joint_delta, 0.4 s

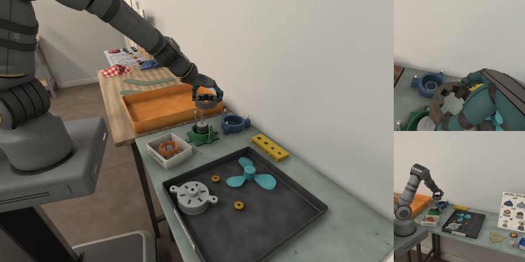R joints 30 25 50 116 99 -20 -74, 532 137 182, 10 34 -94, 96 -28 0, 72, tips 12 -2 105, 18 82 105, 3 83 105. Torso joints 579. Camera 361 -480 467, 18 82 -55, 97 -23 -3

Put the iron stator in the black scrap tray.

R605580447442507563374485t502541495i499472499m500486499
